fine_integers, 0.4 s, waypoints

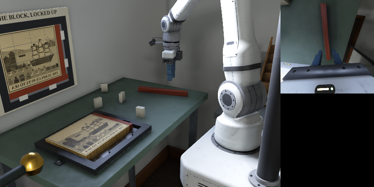R 422 -159 85, 0 0 -100, 30 -95 0, 34. Base. Camera -201 803 461, 60 -71 -37, -78 -63 -4
42212,-15859,8494,-31011,-4715,2,3415,0,0,0

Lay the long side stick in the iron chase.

42206,-15775,4287,-31007,-4770,-7,3415,-7,1,0
